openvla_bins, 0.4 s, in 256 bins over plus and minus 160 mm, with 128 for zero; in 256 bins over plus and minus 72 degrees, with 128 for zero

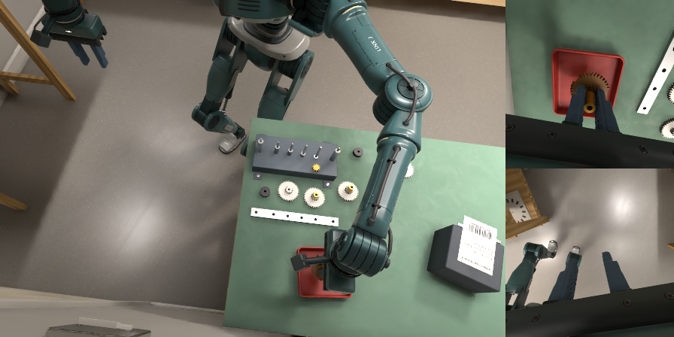R -399 -271 737, -5 42 90, -99 -15 1, 37. L 160 217 649, -5 42 91, 13 -90 42, 15. Base. Camera 735, 5 -42 -91

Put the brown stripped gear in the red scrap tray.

128 128 128 128 128 128 86 133 133 127 129 128 126 23 128 128 128
